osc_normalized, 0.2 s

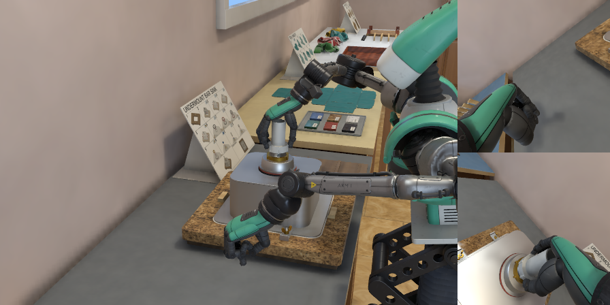R 446 -25 1013, -1 1 -100, 96 28 -1, 51, tips 13 13 124, 21 79 126, 4 79 126, -12 73 121, -28 75 109. L 421 414 904, 1 0 -100, -100 -9 -1, 0, tips 22 -44 81, 17 -48 125, 6 -43 75, -10 -40 66, -22 -38 60. Base. Camera 168 1330 1513, 28 -89 -36, -95 -30 0

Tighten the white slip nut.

[0.008, -0.001, 0.001, 0.008, -0.007, -0.279, 0.00, -0.016, -0.043, 0.000, 0.000, 0.012, -0.005, 0.000, 0.028, -0.003, 0.000, 0.000, 0.000, 0.000, 0.000, 0.000, 0.000, 0.000, 0.000, 0.000, 0.000, 0.000, 1.00, 0.000, 0.000, 0.000, 0.000, 0.000, 0.000, 0.000, 0.000, 0.000, 0.000, 0.000, 0.000, 0.000, 0.000, 0.000, 0.000, 0.000, 0.000]
